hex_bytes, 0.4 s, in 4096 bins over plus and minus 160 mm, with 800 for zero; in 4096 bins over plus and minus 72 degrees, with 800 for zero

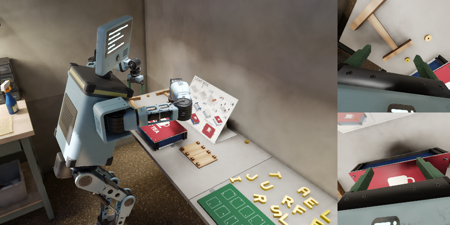R 51 869 1446, 0 100 0, 53 0 -85, 108. L -235 836 1710, 0 100 1, 87 0 -49, 108. Base. Camera 1842, 0 51 86, 100 -1 0

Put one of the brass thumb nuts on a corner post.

80080080080080080004B7FF8017FC80080080003E7899C3800
